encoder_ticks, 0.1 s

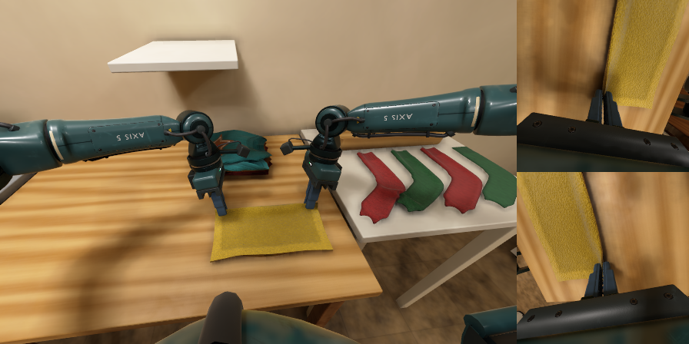R joints 110 44 -120 100 -62 73 -39, 427 -187 806, -21 16 -96, 97 -7 -23, 4. L joints 95 22 -101 88 -69 79 -30, 438 34 805, -23 -15 -96, -97 7 22, 5. Torso joints 252. Base. Head -8 40. Camera 113 -12 1190, 76 -11 -64, -14 -99 0
3294,2544,679,3187,1338,2878,1608,4,3126,2297,904,3050,1260,2952,1705,5,252,0,0,2048,1958,2504

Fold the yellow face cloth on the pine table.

3299,2549,678,3198,1321,2863,1614,19,3132,2298,901,3059,1243,2942,1713,14,252,0,0,2048,1958,2506
